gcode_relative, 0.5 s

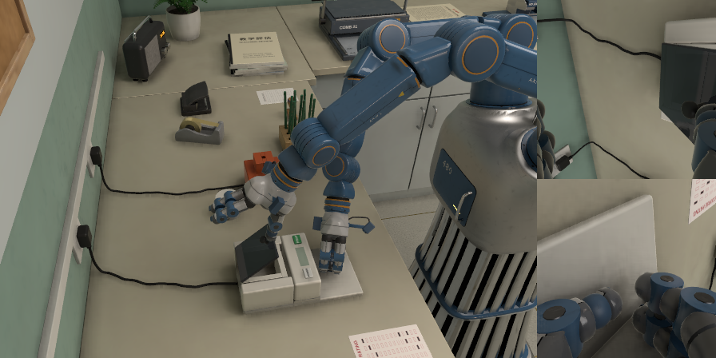R 547 160 860, 25 64 -72, 23 69 69, 8, tips 0 -15 114, 15 16 117, -15 16 117. L 731 159 1023, 59 0 -81, -81 0 -59, 114, tips 0 66 119, 15 -71 117, -15 -71 117. Camera 817 852 1703, -14 -76 -63, -98 19 -1

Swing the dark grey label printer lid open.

T1 G91 G1 X-0.1 Y0.0 Z0.0 A0.0 B0.0 C0.0 S31.8
T1 M100 (thumb) 0.0 -3.4 1.1
T2 G91 G1 X48.8 Y0.4 Z39.7 A-0.2 B-12.1 C0.3 S107.5
T2 M100 (thumb) 0.0 7.0 -2.5
